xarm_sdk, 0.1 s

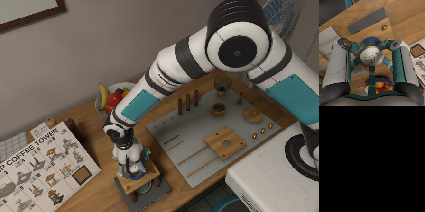R 424 408 208, 0 0 -100, 98 20 0, 58, tips 0 -37 146, 35 -11 146, 21 30 146, -22 30 146, -35 -11 146. Base. Camera -6 464 949, 62 -29 -73, -51 -85 -10
arm.set_servo_cartesian([423.8, 407.7, 208.5, -179.9, 0.1, 101.8])
arm.set_gripper_position(313)
arm.move_thumb(0.0, -37.2, 145.6)
arm.move_index(35.4, -10.9, 146.1)
arm.move_middle(21.5, 30.3, 146.4)
arm.move_ring(-21.8, 30.0, 146.3)
arm.move_little(-35.2, -11.4, 145.9)
base.move(0.0, 0.0, 0.0)

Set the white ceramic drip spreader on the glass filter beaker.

arm.set_servo_cartesian([423.9, 407.8, 208.5, -179.9, 0.0, 101.8])
arm.set_gripper_position(338)
arm.move_thumb(0.0, -39.2, 145.6)
arm.move_index(37.4, -11.7, 146.1)
arm.move_middle(23.6, 32.4, 146.4)
arm.move_ring(-23.9, 32.1, 146.3)
arm.move_little(-37.3, -12.1, 145.8)
